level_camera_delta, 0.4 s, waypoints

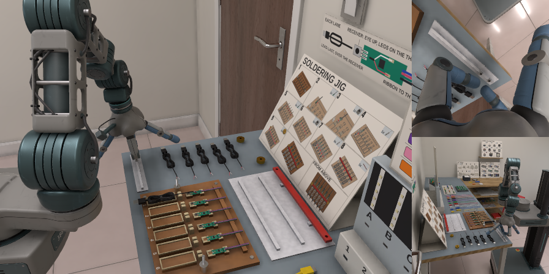R -214 627 900, 13 99 4, -27 0 96, 8, tips 0 -13 127, 124 0 139, 0 13 127, -124 0 139. Base. Camera 1459, -1 53 85, 100 2 0

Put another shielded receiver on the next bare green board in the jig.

R500532497t500500500i500500500m500500500r500500500 B500500500
